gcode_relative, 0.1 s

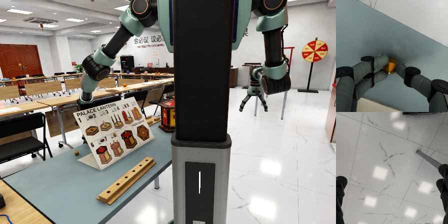R 453 -320 924, 0 0 -100, 0 100 0, 126, tips 0 -75 146, 12 74 147, -12 74 147. L 196 663 776, -3 0 -100, 100 0 -3, 10, tips 0 13 144, 12 -13 145, -12 -13 145. Base. Camera -754 -2 1249, 94 18 -28, 18 -98 -3

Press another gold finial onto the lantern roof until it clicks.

T2 G91 G1 X7.0 Y-1.9 Z7.6 A-0.3 B0.5 C-0.5 S0.0
